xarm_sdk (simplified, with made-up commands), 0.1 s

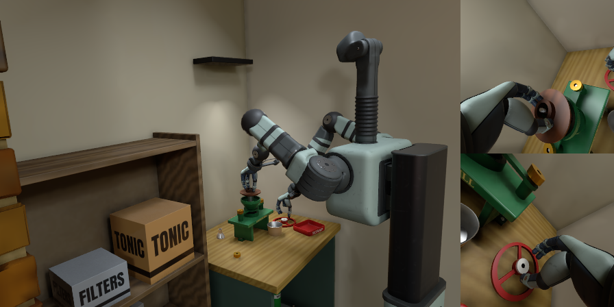R 561 -192 51, 0 0 -100, 100 3 0, 40, tips 12 13 105, 20 66 105, 5 65 105, -9 34 56. L 587 0 214, 1 2 -100, -99 12 0, 34, tips 13 -15 105, 20 -62 106, 5 -63 105, -8 -34 51. Base. Camera -462 957 639, 76 -62 -18, -64 -77 -5
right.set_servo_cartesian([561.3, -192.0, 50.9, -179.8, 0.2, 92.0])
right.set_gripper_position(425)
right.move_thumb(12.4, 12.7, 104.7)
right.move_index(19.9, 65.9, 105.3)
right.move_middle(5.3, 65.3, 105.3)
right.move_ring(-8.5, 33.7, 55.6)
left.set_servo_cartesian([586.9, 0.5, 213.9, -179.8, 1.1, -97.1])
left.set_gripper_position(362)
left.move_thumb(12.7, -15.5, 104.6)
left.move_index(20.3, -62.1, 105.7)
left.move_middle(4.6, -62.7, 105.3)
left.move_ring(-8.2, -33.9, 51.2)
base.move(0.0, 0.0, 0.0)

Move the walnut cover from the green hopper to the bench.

right.set_servo_cartesian([561.4, -190.3, 66.5, -179.7, 0.2, 93.5])
right.set_gripper_position(424)
right.move_thumb(12.4, 12.3, 104.7)
right.move_index(19.9, 66.1, 105.3)
right.move_middle(5.4, 65.5, 105.3)
right.move_ring(-8.6, 33.7, 55.7)
left.set_servo_cartesian([584.3, 0.3, 248.8, -179.8, 1.1, -97.0])
left.set_gripper_position(203)
left.move_thumb(13.8, -37.7, 98.5)
left.move_index(19.0, -50.2, 103.4)
left.move_middle(4.5, -51.7, 102.3)
left.move_ring(-8.2, -33.9, 49.6)
base.move(-0.1, -0.1, 0.0)
